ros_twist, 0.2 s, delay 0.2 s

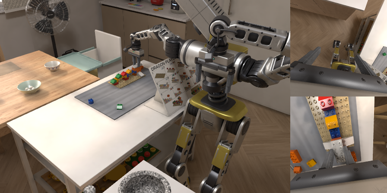R -179 -724 89, 0 0 -100, 0 -100 0, 31. L 309 147 446, 0 0 -100, 0 -100 0, 110. Base. Camera 1106 565 924, -62 -59 -52, -68 73 -1

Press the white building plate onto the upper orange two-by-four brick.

right_twist: {linear: {x: 0.000, y: 0.001, z: -0.053}, angular: {x: 0.00, y: 0.00, z: 0.00}}
right_gripper: {position: 0.000}
left_twist: {linear: {x: 0.000, y: 0.000, z: 0.000}, angular: {x: 0.00, y: 0.00, z: 0.00}}
left_gripper: {position: 0.110}
cmd_vel: {linear: {x: 0.000, y: 0.000}, angular: {z: 0.00}}
